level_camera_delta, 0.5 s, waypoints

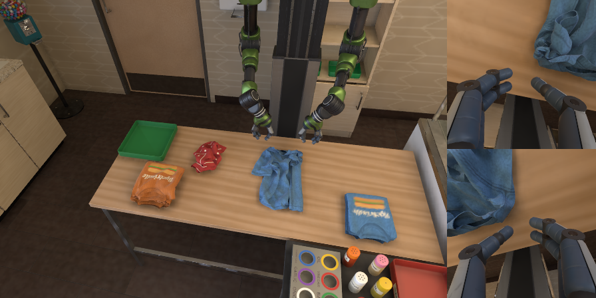R 137 1093 1099, 2 100 0, -90 2 44, 24, tips 0 -21 146, 12 20 147, -12 20 147. L 367 1090 1058, -1 100 0, -100 -1 5, 28, tips 0 23 145, 12 -22 147, -12 -22 147. Base. Camera 1190, -4 73 68, 100 6 0

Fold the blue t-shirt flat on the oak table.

R480515420501527501499t500501500i500499500m500499500 L465507459500500499507t500504500i500496500m500495500 B500500500
